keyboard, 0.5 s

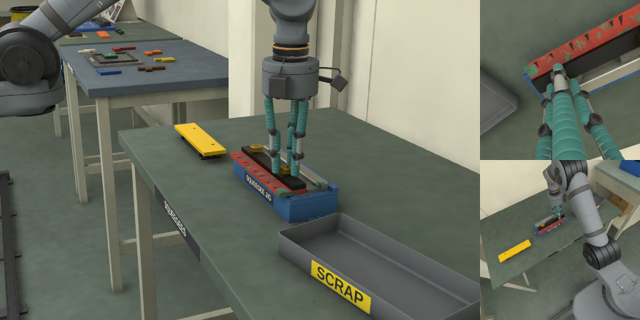R 90 379 1001, 0 100 0, -61 0 79, 26. Base. Camera 467, 0 35 94, 100 0 0

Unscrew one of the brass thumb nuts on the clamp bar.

> q59 x10
